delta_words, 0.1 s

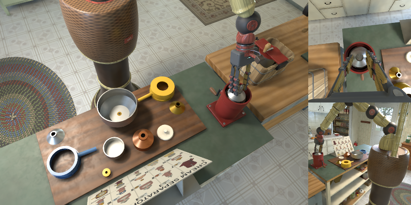R 391 711 525, 16 92 -36, -91 0 -42, 44. Base. Camera 907, 2 85 53, 100 -3 0

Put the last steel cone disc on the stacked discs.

R up 3 tipaway 0 B500500500
